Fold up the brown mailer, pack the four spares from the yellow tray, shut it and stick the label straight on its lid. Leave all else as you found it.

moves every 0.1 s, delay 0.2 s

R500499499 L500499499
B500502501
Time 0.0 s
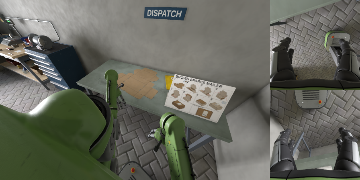C545 R539651290500600500425500566126t518426647i518574647m482574647r482426647e546616219 L465645365500600500575500434126t518574647i518426647m482426647r482574647e471611293 E541544

B500507502
B501514505
B501521507
B501528510
B501535511
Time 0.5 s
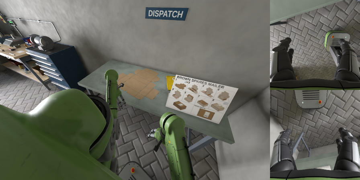C544 R539651291500600500425500566126t518426647i518574647m482574647r482426647e545616220 L464645366499600501575501434126t518574647i518426647m482426647r482574647e470611295 E541544

R498500500 B501541514
B501547515
B501551517
B501555518
L499500499 B501559520
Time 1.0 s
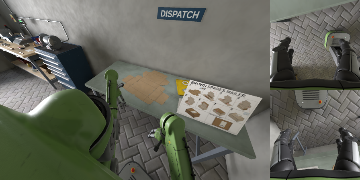C545 R539651290500600500425500566126t518426647i518574647m482574647r482426647e547616217 L465645366500600500575500434126t518574647i518426647m482426647r482574647e472611292 E541544

B501562521
B501564522
B501565522
B502565522
B502564521
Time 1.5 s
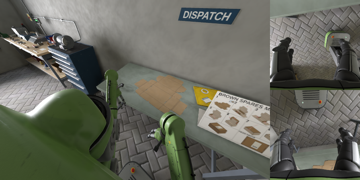C545 R539651290500600500425500566126t518426647i518574647m482574647r482426647e546616219 L465645365500600500575500434126t518574647i518426647m482426647r482574647e470611293 E541544

B501563521
B501561520
B501558520
B501554519
B501550517
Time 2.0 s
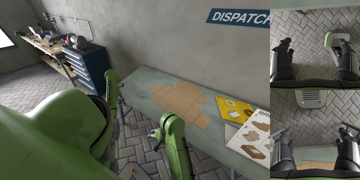C545 R539651290500600500425500566126t518426647i518574647m482574647r482426647e546616218 L465646365500600500575500434126t518574647i518426647m482426647r482574647e471611293 E541544

B501545515
B501540513
B501533511
B501527509
B501520507
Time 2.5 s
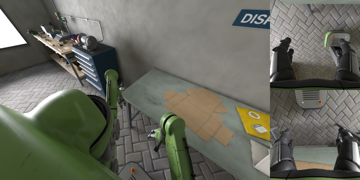C545 R540651290500600500425500566126t518426647i518574647m482574647r482426647e548616216 L465646365500600500575500434126t518574647i518426647m482426647r482574647e473611291 E541544

B500513505
hold
hold
hold
hold
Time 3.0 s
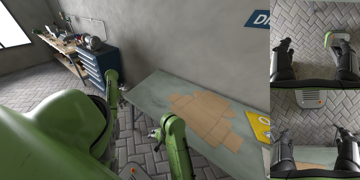C545 R540651290500600500425500566126t518426647i518574647m482574647r482426647e547616217 L465646365500600500575500434126t518574647i518426647m482426647r482574647e472610292 E541544

hold
hold
E493501
E471504
E439508
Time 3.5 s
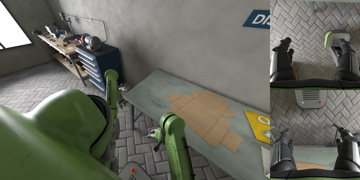C545 R539651290500600500425500566126t518426647i518574647m482574647r482426647e546616219 L465645365500600500575500434126t518574647i518426647m482426647r482574647e471611293 E541544

E406513
E384516
E380516
E394514
E425510
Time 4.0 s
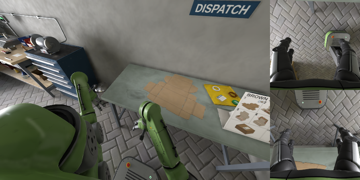C548 R513650301500600500405500532126t518426647i518574647m482574647r482426647e546615237 L416644342500600500595500468126t518574647i518426647m482426647r482574647e448610278 E519547

hold
hold
hold
hold
hold
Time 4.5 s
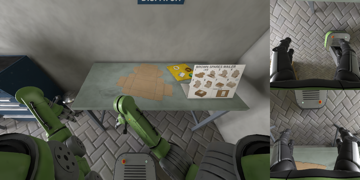C550 R490649301500600500400500501126t518426647i518574647m482574647r482426647e542614251 L385643310500600500600500499126t518574647i518426647m482426647r482574647e436609259 E500550

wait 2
R501497499 L501496499
R501490499e500490500 L501489499e500490500
R501481499e500482500 L501480499e500482500
R501475499e500476500 L501474499e500478500
R502476498e500477500 L501475498e500478500
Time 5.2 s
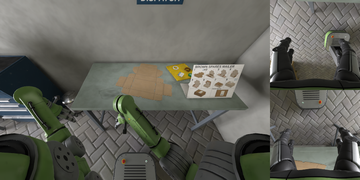C550 R490648301500600500400500500126t518426647i518574647m482574647r482426647e542614251 L385643309500600500600500500126t518574647i518426647m482426647r482574647e436609258 E500550

R502480499e500480500 L501480499e500480500
R501489499e500488500 L501488499e500487500
hold
hold
hold
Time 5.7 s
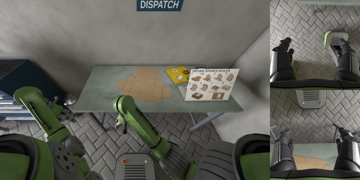C550 R490649301500600500400500500126t518426647i518574647m482574647r482426647e542614252 L384643309500600500600500500126t518574647i518426647m482426647r482574647e436608259 E500550

hold
R511500516506496495500 L506504509502509498500t500497500i500504500m500504500r500496500
R521501535513491490500 L511510520505519495500t500491500i500509500m500509500r500491500
R527500547517488486500 L514514528507525493500t500488500i500512500m500512500r500488500
R529497551518487484500 L516515531508528492500t500489500i500511500m500511500r500489500
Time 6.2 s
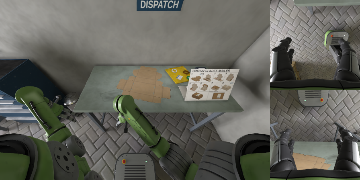C550 R491649304503600503400503498126t518426647i518574647m482574647r482426647e542613252 L385644311501600501600499496126t518573647i518427647m482427647r482573647e436609259 E500550

R532492554519486481500 L519514535510532492500t500492500i500511500m500511500r500489500e493506512
R534486555519485478500e498504503 L521513537512534492500t500494500i500511500m500511500r500489500e493502513
R535479557519484475500e499500502 L523512539515536492500t500495500i500511500m500511500r500489500e493501514
R534471558519483472500 L526511541518538492500t500495500i500511500m500511500r500489500
R531464558519482468500 L528509543520539492500t500493500i500511500m500511500r500489500
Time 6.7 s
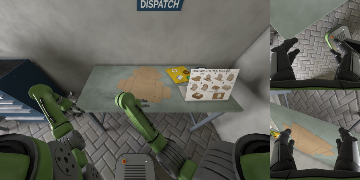C550 R509645334530587539411540479126t518426647i518574647m482574647r482426647e540615255 L396652330520597512579491439095t518557647i518446647m482446647r482554647e432612265 E500550

R528457557518482465500 L529507545522539493500t500492500i500511500m500511500r500489500
R523450555517482462500 L530503546525538494500t500491500i500512500m500512500r500488500
R518445552516483459500 L531500546527538494500t500491500i500511500m500511500r500489500
R510441548514483455500 L532496544529536495500t500491500i500505500m500505500r500495500
R502438544513484452500 L532494543530534496500t500492500i500504500m500504500r500496500
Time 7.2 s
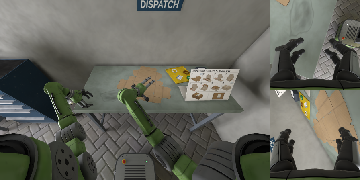C550 R524623365552545573458588476126t518426647i518574647m482574647r482426647e537616260 L411656354545586524521516403068t518546647i518462647m482462647r482538647e428616276 E500550

R492438540511485449500 L531491541531531496500t500494500i500501500m500501500r500499500
R482442536509486447500 L530489540532528497500t500493499i500515497m500515497r500485497
R471448532508487445500 L528488537532524498500t500498500i500501500m500501500r500499500
R463456529507488443500 L527486535531522499500t500496499i500504499m500504499r500496499
R456467526506489441500 L525485532530519499500t500498500i500494501m500494501r500506501
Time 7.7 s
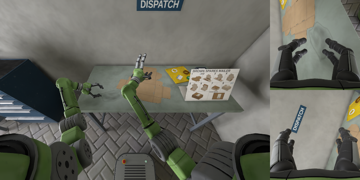C550 R520591387543485589546588493126t518426647i518574647m482574647r482426647e535616267 L427652376567567532472563428046t518535647i518472646m482472646r482528646e424617288 E500550

R451479524505490440500 L523485529529516500500
R449494523504491440500 L521486526526513500500
R449507522503491440500 L519486523524510501500
R452523520502492440500 L516487519520508501500
R458535519501492440500 L512489514516506501500
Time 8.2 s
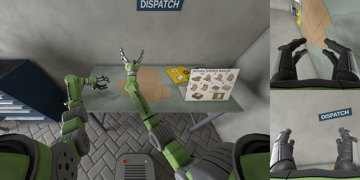C550 R494579401493457590599504510126t518426647i518574647m482574647r482426647e534616275 L439645392579548538457588478048t518532646i518468647m482468647r482532647e424614298 E500550

R468547518499492441500 L508492508510504500500
R477555516498492442500e502516522 L504497503505501500500
R488562512498490443500 L502498500502500500500
R499565509497489445500
R512568506495489447500
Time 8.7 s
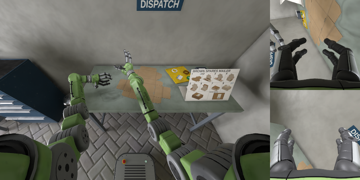C550 R475599410452486587560422520126t518426647i518574647m482574647r482426647e534623285 L444641398582541541456590499048t518532646i518468647m482468647r482532647e425612302 E500550

R523567504493489450500
R534564500491489453500
R541559497490488455500
R547552494489488458500
R551546490488489461500
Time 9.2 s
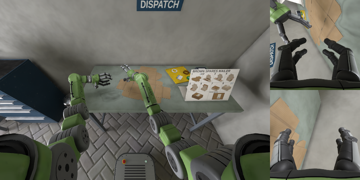C550 R482636413448542574470410531126t518426647i518574647m482574647r482426647e536620293 L444641398582541541456590500048t518532646i518468647m482468647r482532647e425612302 E500550

R554538487487490464500 L501499498
R555531486487490467500
R554523485486491470500
R552518484486492473500
R548512484487493477500
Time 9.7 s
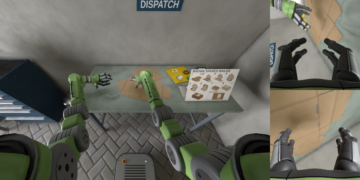C550 R512661407482584551413463531126t518426647i518574647m482574647r482426647e539614299 L444641398582541541456590500048t518532646i518468647m482468647r482532647e425613302 E500550

R541508485488494481500
R526503490493496487500
R512501495497499494500
R503500497
hold
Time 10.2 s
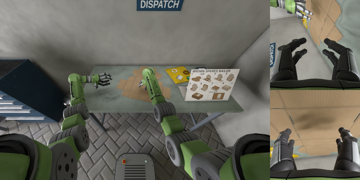C550 R532667401508594534403499524126t518426647i518574647m482574647r482426647e540610303 L443641398582541541456590500048t518532646i518468647m482468647r482532647e425612301 E500550

R500500499500500500500
R501499499
hold
hold
R501499498 L502498498
R502498497 L502497497
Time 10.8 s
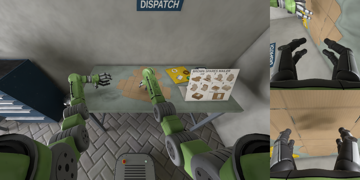C550 R532667400509594533403500525126t518426647i518574647m482574647r482426647e541610303 L444641398582541541456590500048t518532646i518468647m482468647r482532647e425612301 E500550

hold
hold
hold
R500512502498500500500
R500525505496500501500
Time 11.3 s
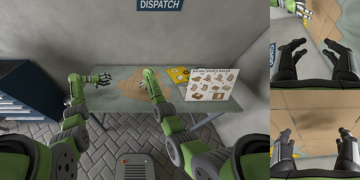C550 R533666400508594533403500525126t518426647i518574647m482574647r482426647e541610303 L444641398582541541456590500048t518532646i518468647m482468647r482532647e425613301 E500550

R500528505496500501500
R500523503498500501500
R501518500 L502499498
R501514498500500500500
R501507497
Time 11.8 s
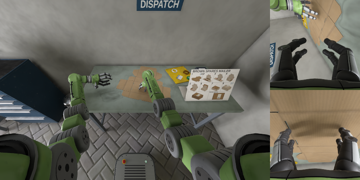C550 R532678402508596528403500525126t518426647i518574647m482574647r482426647e540607308 L444641397582541541456590500048t518532646i518468647m482468647r482532647e425613301 E500550

hold
hold
hold
R501504498
R501506498
hold
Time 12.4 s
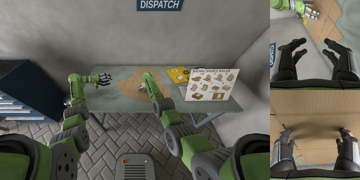C550 R532681402507596528403500525126t518426647i518575646m482574647r482426647e540608309 L444641398582541541456590500048t518532646i518468647m482468647r482532647e425613301 E500550

R501506498i500498501
hold
hold
R500508497
R499509495t500501501
R497509488498499500500t500502501i500497501
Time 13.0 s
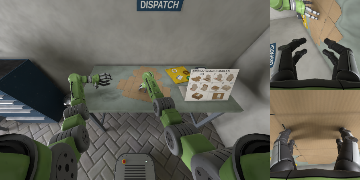C550 R532681403507596529403499525126t518425646i518575646m482574647r482426647e540607310 L444641398582541541456590500048t518532646i518468647m482468647r482532647e425613302 E500550

R495509479495497500500i500498501
R493509471494495500500
R491509465493494500500t502504501i500496502
R490509460492492501500t503505501i500494502
R490509458490492501500t503505502
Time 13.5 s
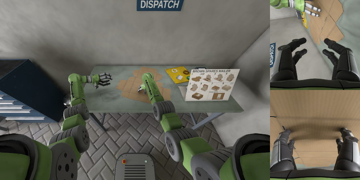C550 R529681396504597524402500520126t517424646i518577645m482574647r482426647e540610305 L444641398582541541456590500048t518532646i518468647m482468647r482532647e425613301 E500550

R489509456490491501500t503505502i500492503
R488509456490491500500i500492503
R489509456490491500500t502506503
R489509457490492500500t502507503i500492503
R490509459492492500500
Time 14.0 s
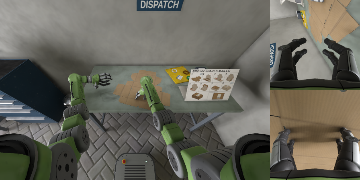C550 R523682376501599510400500506126t519424646i518576645m482574647r482426647e540616295 L444641398582541541456590500048t518532646i518468647m482468647r482532647e425613302 E500550

R491509462494493500500i500492504
R493509467496494500500t501508503
R495509473497495500500i500492503
R498509482t500508503
R500509489i500492503
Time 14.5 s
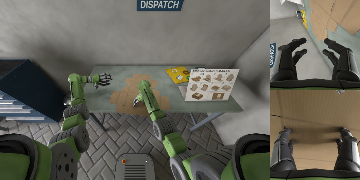C550 R519682361500600502400500494126t520425646i518575647m482574647r482425646e539619285 L444641398582540541456590500048t518532646i518468647m482468647r482532647e425613302 E500550

Ri500492503
R501509494t500508503r500502501
hold
Rt499509503
R501507494t499509502
R501500494499499500500e500503499
R501493496499501500500r500502501e500500500
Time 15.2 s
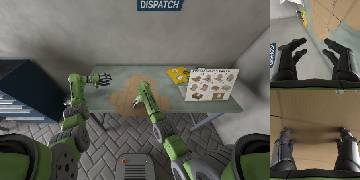C550 R518682357500600501400500492126t519425647i518574647m482574646r482425646e540620283 L444641398582541541456590500048t518532646i518468647m482468647r482532647e425613302 E500550

R503492506500511500500r500502501e499495508
R506495515500520500500t500498500i500498500r500500499e499491516
R505503511500516500500t500494498i500505498r500499499
R502509504t500493498i500506497
R501511499i500506498r500499500
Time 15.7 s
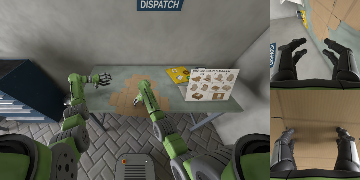C550 R519680359500600500400500506118t518433648i518567649m482574646r482427647e539618285 L444641398582541541456590500048t518532646i518468647m482468647r482532647e425613302 E500550

R501509497
R499509491500498499500t500498500i500503499
R496509483499496500500i500503499
R493509474499494500500t501499500
R491508468499493500500
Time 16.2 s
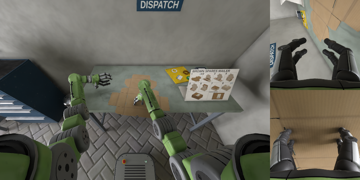C550 R519682361500600501401500512126t518427646i518573647m482574646r482426646e539619286 L444641398582540541456590500048t518532646i518468647m482468647r482532647e425613302 E500550

R491508465499492500500t501502501
R491508466499492500500t501503501r500504502
R492508470499493500500i500499501m500498501
R494508476499494500500t501504501i500498501r500505502 L501504500
R497508484501497500500t501504502 L505525499
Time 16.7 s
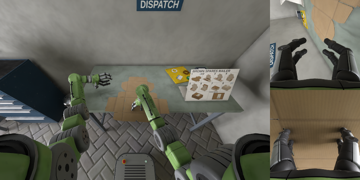C550 R514682349500600501400500502126t518423646i518576646m482575646r482424646e540622274 L444641398582541541456590500048t518532646i518468647m482468647r482532647e425613302 E500550

R499508490504498500500t501505502i500497501r500505502 L509548498
R500508493509499500500m500497501r500505502 L511561496
R501508493513500500500i500497501r500506502 L510559496
R501507493513500500500t501506502i500497502 L507538497
R501507494511499500500i500496502r500506502 L503513499
